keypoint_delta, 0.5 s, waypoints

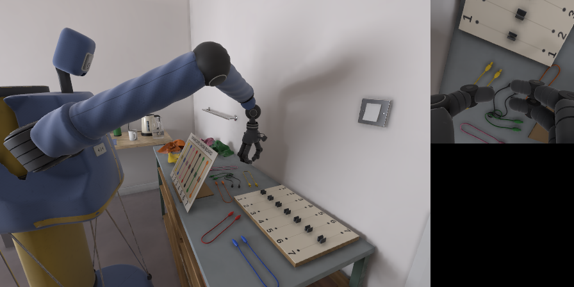R 184 408 1000, 0 100 0, -76 0 -65, 22, tips 0 -23 159, 15 21 160, -15 21 160. Base. Camera 566, 0 29 96, 100 1 0

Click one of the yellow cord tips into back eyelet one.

R501560544506499477495499522t500500500i500500500m500500500 B500500500
